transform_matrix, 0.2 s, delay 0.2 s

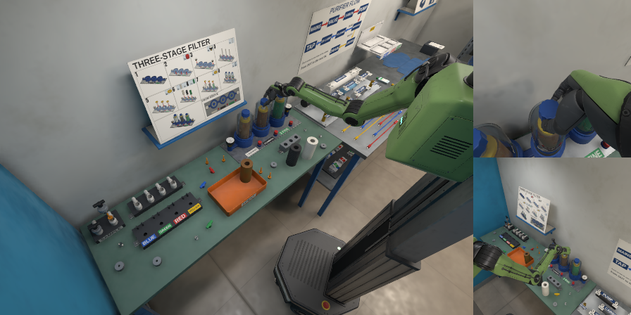R 643 -374 222, 44 23 -87, 46 -89 0, 21, tips 16 22 124, 16 73 125, 6 43 70, -10 41 62. Base. Camera 323 648 1010, 27 -58 -77, -89 -46 3
matrix: 0.768 0.465 0.441 0.643 0.403 -0.885 0.232 -0.374 0.498 0.000 -0.867 0.222; gripper: 0.021; thumb: 0.016 0.022 0.124; index: 0.016 0.073 0.125; middle: 0.006 0.043 0.070; ring: -0.010 0.041 0.062
base: 0.000 0.000 0.000

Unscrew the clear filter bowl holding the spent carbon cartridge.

matrix: 0.712 0.690 0.133 0.646 0.679 -0.724 0.124 -0.372 0.181 0.002 -0.983 0.223; gripper: 0.006; thumb: 0.016 0.038 0.121; index: 0.017 0.057 0.122; middle: 0.006 0.043 0.065; ring: -0.010 0.041 0.057
base: 0.000 0.000 -0.001
